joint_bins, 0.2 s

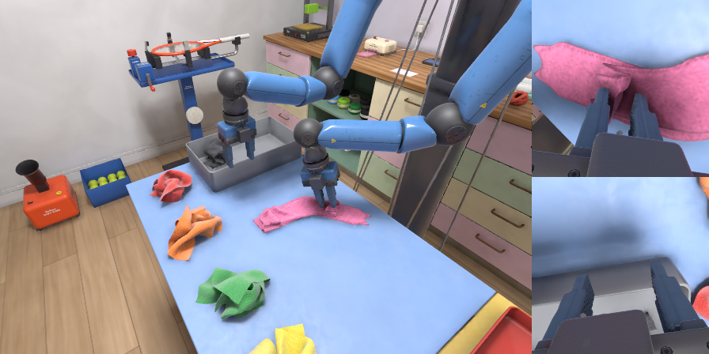R joints 2 17 92 0 -109 -92, 532 -234 128, 0 0 -100, 100 0 0, 60. L joints -42 14 76 -5 -108 75, 372 -21 29, -17 26 -95, 53 -79 -31, 24. Torso joints 757. Base. Camera 850 402 607, -42 -66 -62, -83 56 -3

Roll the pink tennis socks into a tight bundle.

128 128 128 128 128 128 162 128 129 132 129 126 128 65 128 128 128 128
